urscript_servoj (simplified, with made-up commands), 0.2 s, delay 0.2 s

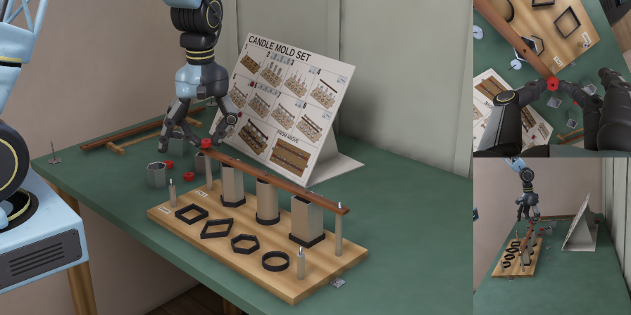R joints -3 21 15 123 -9 37 -119, 568 147 150, 0 0 -100, -81 59 0, 19, tips 0 -22 175, 30 94 177, 0 21 177, -30 96 176. Torso joints 518. Base. Camera -111 -983 719, 50 75 -43, 82 -57 -5
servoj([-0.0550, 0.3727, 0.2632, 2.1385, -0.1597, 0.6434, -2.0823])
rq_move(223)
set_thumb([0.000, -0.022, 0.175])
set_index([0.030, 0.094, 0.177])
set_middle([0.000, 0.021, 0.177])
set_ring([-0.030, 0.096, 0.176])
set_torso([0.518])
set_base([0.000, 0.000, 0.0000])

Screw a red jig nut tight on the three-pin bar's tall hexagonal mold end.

servoj([-0.0579, 0.3817, 0.2609, 2.1403, -0.1648, 0.6327, -2.0772])
rq_move(247)
set_thumb([0.000, -0.007, 0.170])
set_middle([0.000, -0.002, 0.168])
set_base([0.000, 0.000, -0.0001])
